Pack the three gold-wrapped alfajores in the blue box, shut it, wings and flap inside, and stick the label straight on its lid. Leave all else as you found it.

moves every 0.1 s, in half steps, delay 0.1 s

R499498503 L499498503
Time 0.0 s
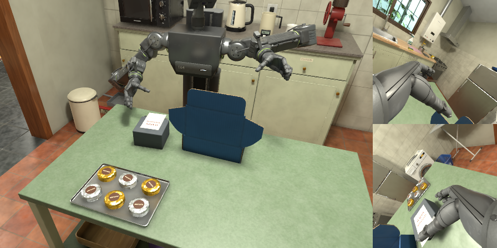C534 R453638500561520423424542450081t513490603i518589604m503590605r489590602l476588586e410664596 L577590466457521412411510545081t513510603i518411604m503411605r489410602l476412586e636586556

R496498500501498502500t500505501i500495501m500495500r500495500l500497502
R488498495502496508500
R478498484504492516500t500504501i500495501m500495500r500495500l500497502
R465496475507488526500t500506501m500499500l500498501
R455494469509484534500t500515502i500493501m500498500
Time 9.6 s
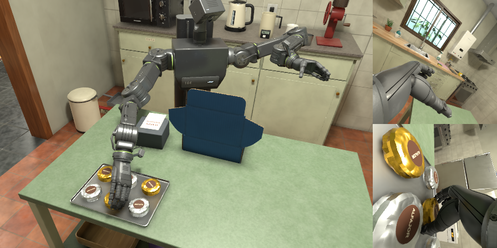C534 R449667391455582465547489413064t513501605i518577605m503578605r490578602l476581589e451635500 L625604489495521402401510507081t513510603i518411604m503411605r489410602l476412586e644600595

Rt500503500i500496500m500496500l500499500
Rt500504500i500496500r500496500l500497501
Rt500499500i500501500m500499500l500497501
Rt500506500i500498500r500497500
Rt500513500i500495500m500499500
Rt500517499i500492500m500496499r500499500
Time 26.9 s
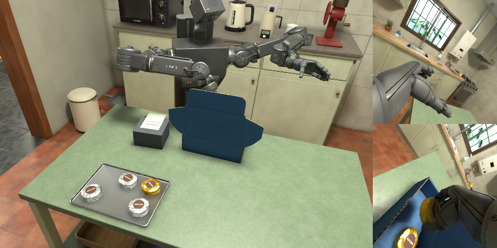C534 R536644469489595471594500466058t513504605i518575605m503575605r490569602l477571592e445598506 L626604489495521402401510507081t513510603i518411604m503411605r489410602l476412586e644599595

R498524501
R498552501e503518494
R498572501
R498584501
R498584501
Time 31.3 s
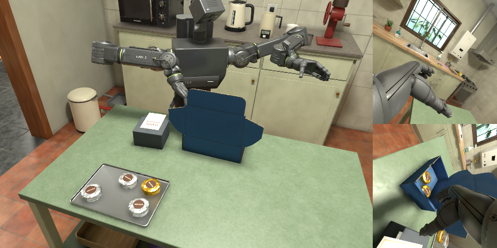C534 R495641478472588462590510457074t513496605i518582606m503583605r490583602l477583589e414599525 L625604489495521402401510507081t513510603i518411604m503411605r489410602l476412586e644599595

R375500468492510511500e441540564
R394504438493510508500
R414508412493512504500
R441512391494510501500
R467514375495510498500
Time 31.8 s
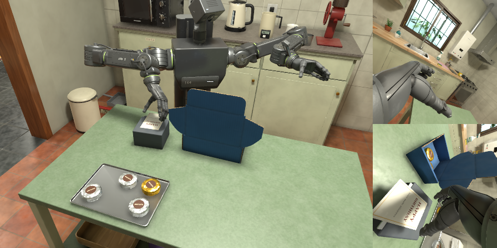C534 R469641468464584460586513450074t513496605i518582606m503583605r490583602l477583589e403607536 L625604489495521402401510507081t513510603i518411604m503411605r489410602l476412586e644599595

R488518369494508497500
R506522364493508495500e556488430
R516524366494508492500e563494427
R522524365493508490500e571498425
R527524365494506488500e577506426
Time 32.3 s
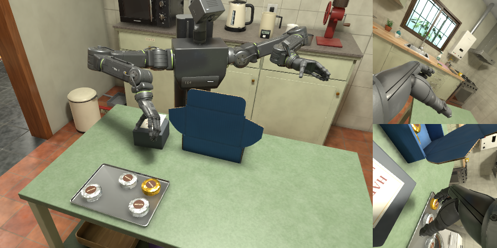C534 R467645444464584460583509445074t513496605i518582606m503583605r490583602l477583589e411606526 L625604489495521402401510507081t513510603i518411604m503411605r489410602l476412586e644599595

R529522365493506486500e585514425
R529522370492506484500e588524427
R528520375492504484500e596532428
R525518392493504486500
R518516417493502490500
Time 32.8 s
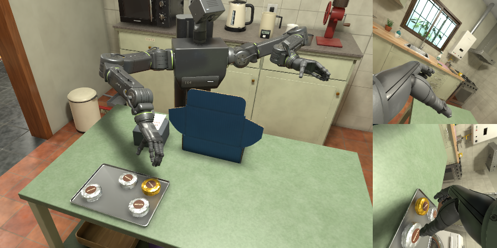C534 R473649416471586459581500441074t513496605i518582606m503583605r490583602l477583589e428609510 L625604489495521402401510507081t513510603i518411604m503411605r489410602l476412586e644599595

R511510447495502494500
R506506472
hold
hold
hold
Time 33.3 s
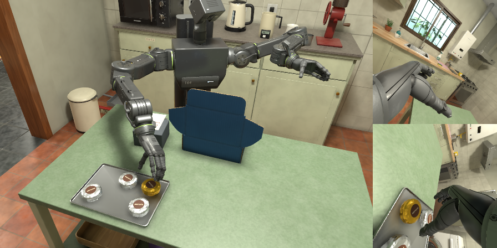C534 R476651404474587458580494440074t513496605i518582606m503583605r490583602l477583589e438613504 L625604489495521402401510507081t513510603i518411604m503411605r489410602l476412586e644599595

R499500503
R499502503
R499510503
R499524503
R499544503
R499560503
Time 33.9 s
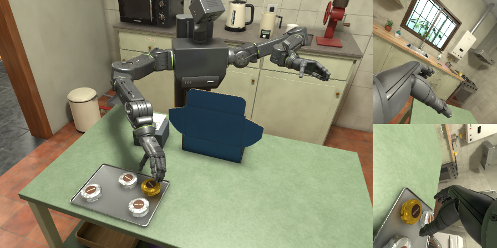C534 R476653404474587457580494440074t513496605i518582606m503583605r490583602l477583589e438614504 L625604489495521402401510507081t513510603i518411604m503411605r489410602l476412586e644599595

R499564503
R499558503
R499542503
R499528503
R499514503
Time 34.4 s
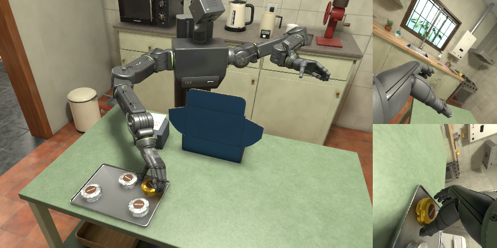C534 R476665404474587457580494440074t513496605i518582606m503583605r490583602l477583589e438619504 L625604489495521402401510507081t513510603i518411604m503411605r489410602l476412586e644599595

hold
hold
R499500503
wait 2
Rt500505500i500495500m500495500r500495500l500496502
Rt500510500i500490500m500489500r500490500l500491503
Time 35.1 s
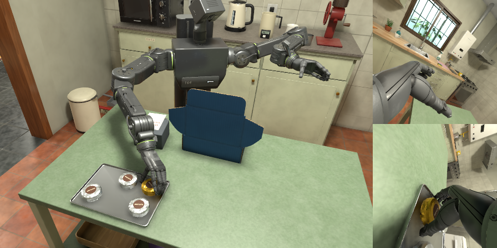C534 R476667404474587457580494440074t513496605i518582606m503583605r490583602l477583589e438620503 L625604489495521402401510507081t513510603i518411604m503411605r489410602l476412586e644599595

Rt500502500i499500500m500499500r500495500l500496502
Rt500507500i500498500m500499500r500496500l500497501
Rt500513500i500495500m500499499r500498500
Rt500515500i500491500m500495500r500497500l500498501
Rt500514499i500491500m500495500r500497500l500498500
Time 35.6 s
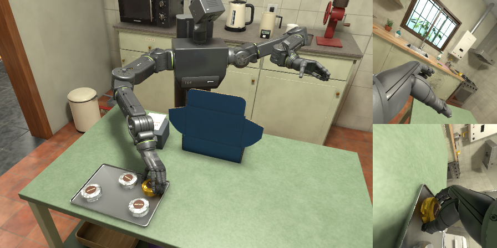C534 R476667404474587457580494440060t513505605i518577606m503577605r490574602l477575591e438620503 L625604489495521402401510507081t513510603i518411604m503411605r489410602l476412586e644599595

Rt501513499i499490500l500497500
R499494503
R499484503
R498470510498502501500i500491500e494478505
R495452525e478462514
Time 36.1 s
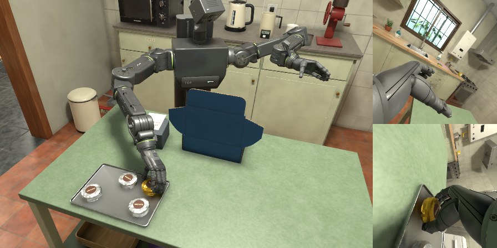C534 R476666404474587457580494440059t513505605i517576605m503576605r490571602l477572592e438620504 L625604489495521402401510507081t513510603i518411604m503411605r489410602l476412586e644599595

R490440550497504504500
R483436581496506505500
R479442608494510505500
R475448626494510505500
R475452635495510507500
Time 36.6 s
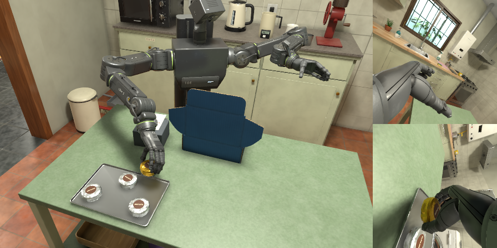C534 R473654418470584455577494437059t513505605i518576605m503576605r490571602l477572592e427611510 L625604489495521402401510507081t513510603i518411604m503411605r489410602l476412586e644600595

R476454636495510507500
R479456637495508507500e426490574
R480460639496506505500e433496575
R487466640497504504500e440502572
R497474641499502503500e450508564
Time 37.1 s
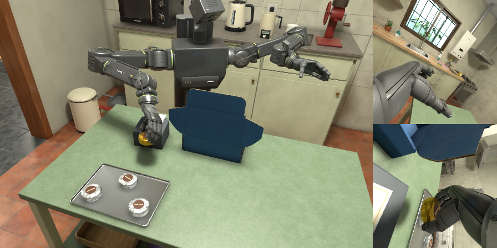C534 R469645449464580453574494433059t513505605i518576605m503576605r490571602l477572592e407607530 L625604489495521402401510507081t513510603i518411604m503411605r489410602l476412586e644599595

R519482637501498502500e466504547
R541488627503494501500
R570494608504490500500
R592496583506486499500
R614498551508484498500
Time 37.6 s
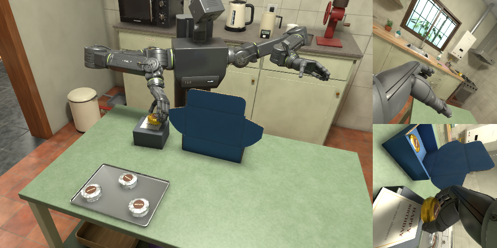C534 R476642471465580452576495436059t513505605i518576605m503576605r490571602l477572592e404608535 L625604489495521402401510507081t513510603i518411604m503411605r489410602l476412586e644599595

R628500521511480494500e579450425
R635500495512478492500e593452423
R635500477512474492500
R633500465512472492500
R634500458513470491500
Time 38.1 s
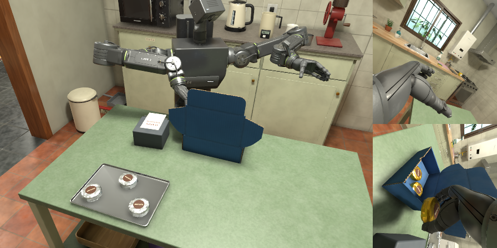C534 R503642472475585453585496447059t513505605i518576605m503576605r490571602l477572592e419598521 L626604489496521402401510507081t513510603i518411604m503411605r489410602l476412586e644599595

R633500452514470488500
R630502446514468488500e598506445
R624502440513468486500e596514450
R616502437513468486500
R598502442511474487500
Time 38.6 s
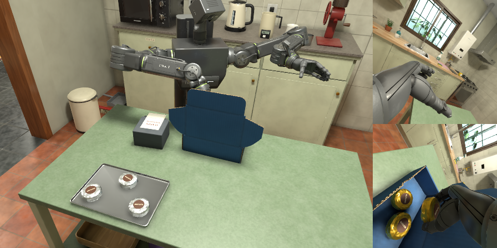C534 R530643461490591459594495466059t513505605i518576605m503576605r490571602l477572592e439598508 L626604489496521402401510507081t513510603i518411604m503411605r489410602l476412586e644599595

R574500452508480489500
R547500469505486493500
R523498484
hold
hold
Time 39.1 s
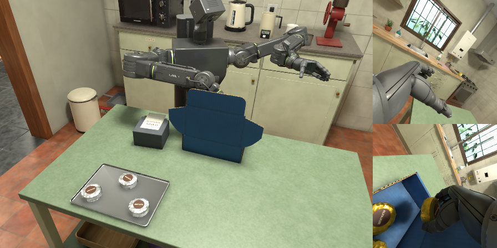C534 R544644454499593464597492477059t513505605i518576605m503576605r490571602l477572592e452603502 L626604489495521402401510507081t513510603i518411604m503411605r489410602l476412586e644599595

hold
hold
R498510501
R496526502
R496552502
R496574502e501528493
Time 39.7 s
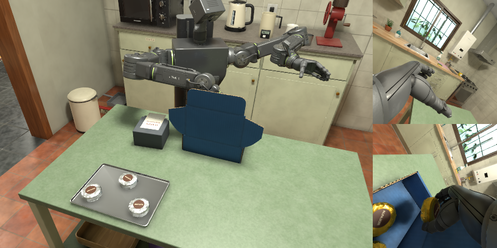C534 R544646453499593464597492477059t513505605i518576605m503576605r490571602l477572592e452604502 L626604489495521402401510507081t513510603i518411604m503411605r489410602l476412586e644599595

R498584501
R498584501
R499568503
R497552504
R497534504
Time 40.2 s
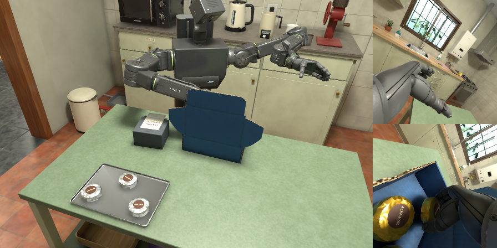C534 R544663453499593464597492477059t513505605i518576605m503576605r490571602l477572592e453611500 L626604489495521402401510507081t513510603i518411604m503411605r489410602l476412586e644599595

R497520504
R498510501
hold
R498500501
hold
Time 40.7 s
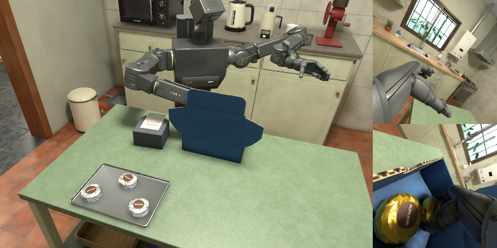C534 R544666453499593464597492477059t513505605i518576605m503576605r490571602l477572592e453613500 L626604489495521402401510507081t513510603i518411604m503411605r489410602l476412586e644599595

hold
Rt500507500i500495500m501498500
Rt501500500i500499500m500499500
Rt500499500i500501500m500501500r500501500l500501500
Rt500499500i500502500m500502500r500502500l500502500
Rt500499500i500503500m500503500r500503500l500503500
Rt500498500i500503500m500503500r500504500l500503500
Rt500494500i500504500m500505500r500510500l500508497
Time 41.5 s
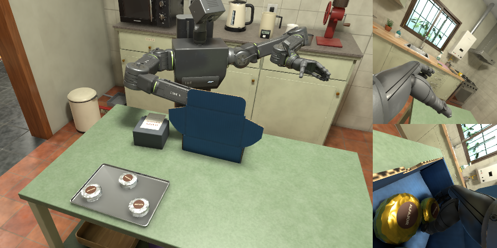C534 R544666453499593464597492477063t513503605i518579605m503578605r490573602l476575592e453613500 L626604489495521402401510507081t513510603i518411604m503411605r489410602l476412586e644599595

Rt499494500m500503500l500507497
Rm500502500
hold
R497494504
R497486504
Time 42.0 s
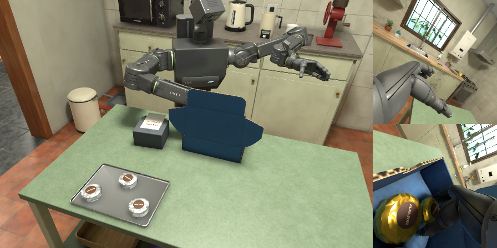C534 R544666453499593464597492477074t513496605i518583605m503582605r490583602l476583589e453613500 L626604489495521402401510507081t513510603i518411604m503411605r489410602l476412586e644599595

R497468504
R496444505e498470505
R496416505499500498500e494458510
R496394509498502496500e491450514
R500386509495506491500e489452514
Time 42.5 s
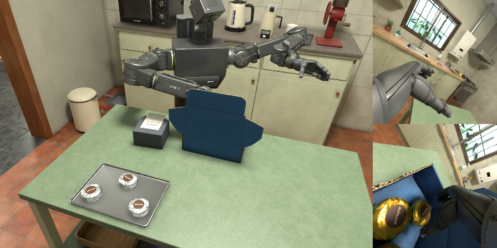C534 R543656454500593463597491477074t512496605i518583605m503583605r490583602l476583589e452609501 L626604489495521402401510507081t513510603i518411604m503411605r489410602l476412586e644599595

R507386510493510481500e488458515
R514396506490514472500e487466514
R522402502486518464500
R522408500486520460500
R525410496485520458500
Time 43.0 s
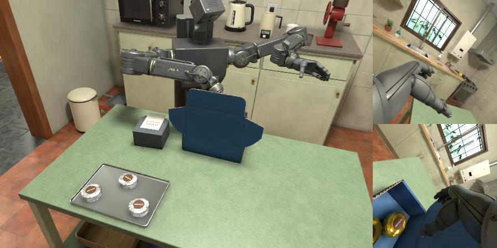C534 R546634454511589457592474470074t512496605i518583605m503583605r490583602l476583589e449600504 L626604489495521402401510507081t513510603i518411604m503411605r489410602l476412586e644599595

R523412493485520458500
R521414489485520458500
R519414484483520459500
R515416477483522459500
R512418471483522459500e515520490
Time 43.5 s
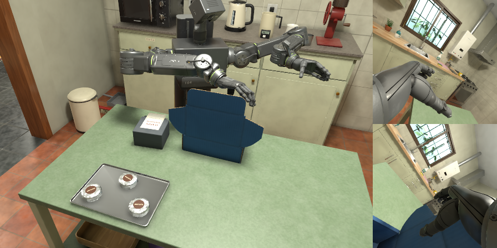C534 R552614451530577443573443461074t512496605i518583605m503583605r490583602l476583589e449601503 L626604489495521402401510507081t513510603i518411604m503411605r489410602l476412586e644599595

R508422469484520461500
R505434470486518464500
R503450476490514472500
R502468486493510481500
hold
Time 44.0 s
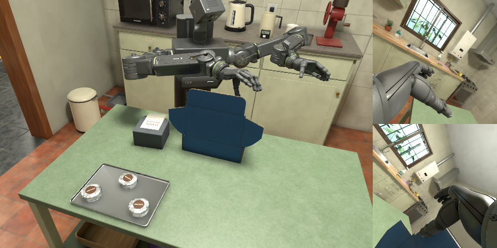C534 R554601445538564433553426459074t512496605i518583605m503583605r490583602l476583589e453605502 L626604489495521402401510507081t513510603i518411604m503411605r489410602l476412586e644599595

R498492496
hold
hold
hold
hold
R497498504 B498505494
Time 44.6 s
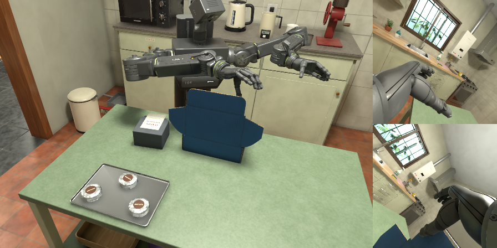C534 R554600444539563432552425460074t512496605i518583605m503583605r490583602l476583589e453605501 L626604489495521402401510507081t513510603i518411604m503411605r489410602l476412586e644599595

B494515483
B490525471
B487535460
R505498504 B484544450
B482551441
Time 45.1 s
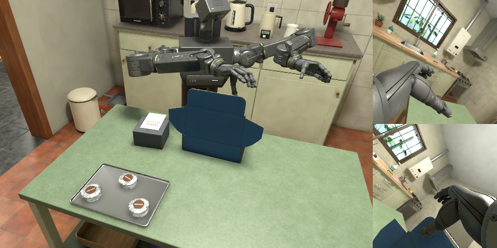C534 R550600448532563429547424455074t512496605i518583605m503583605r490583602l476583589e455605512 L625603485486521403402510517081t513510603i518411604m503411605r489410602l476412586e653600590

B481556435
B480561431
B479563428
B479563427
B479562429
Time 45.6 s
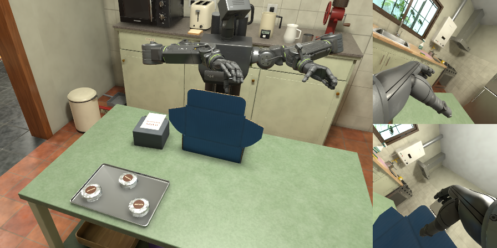C534 R541600459510563423533425443074t512496605i518583605m503583605r490583602l476583589e469605549 L624604473459521411410510543081t513510603i518411604m503411605r489410602l476412586e681599565

B480558433
B482553439
B484546447
B486538457
B489528468
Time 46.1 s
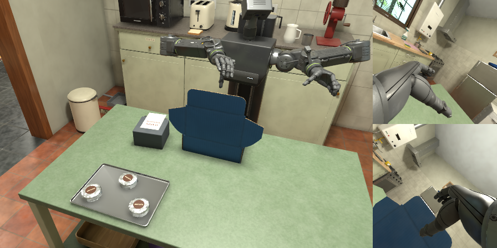C534 R537600467495563422521425438074t512496605i518583605m503583605r490583602l476583589e482605569 L621604465442521421421510561081t513510603i518411604m503411605r489410602l476412586e694599545

B493518479
B497508490
hold
hold
hold
